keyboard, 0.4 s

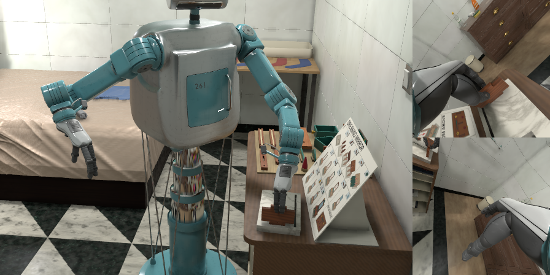R -348 593 1235, 0 100 1, 65 1 -76, 96, tips 15 -12 123, 21 106 124, 4 106 125. L 236 750 1277, -1 100 1, 21 0 98, 6, tips 15 -34 124, 20 -55 125, 4 -55 125. Base. Camera 832, 1 38 93, 100 -1 0

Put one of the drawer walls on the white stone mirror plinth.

L> d1 f14 w3 i1 j1 x6 thumb 2 -11 -8 index 0 7 -5 middle 0 3 -2
